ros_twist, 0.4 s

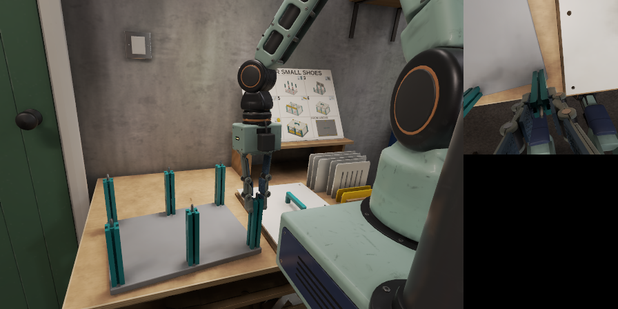R 354 77 141, -13 -1 -99, 10 -99 -1, 23. Base. Camera -166 328 453, 89 -32 -33, -32 -95 4

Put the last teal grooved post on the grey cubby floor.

twist: {linear: {x: 0.000, y: -0.001, z: -0.003}, angular: {x: 0.00, y: 0.00, z: 0.00}}
gripper: {position: 0.040}
cmd_vel: {linear: {x: 0.000, y: 0.000}, angular: {z: 0.000}}
